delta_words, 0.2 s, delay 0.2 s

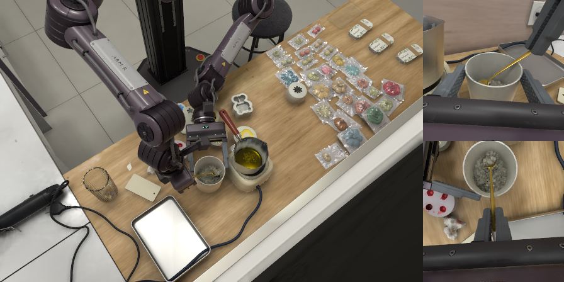R -32 821 278, 24 97 7, 49 -6 -87, 6. L 28 857 325, 11 18 -98, -99 0 -11, 84. Camera 937, 4 90 42, 100 -4 0

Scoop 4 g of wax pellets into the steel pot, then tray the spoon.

R left 20 up 20 near 9 tipaway 6 tipright 11 close 6 L right 0 close 3
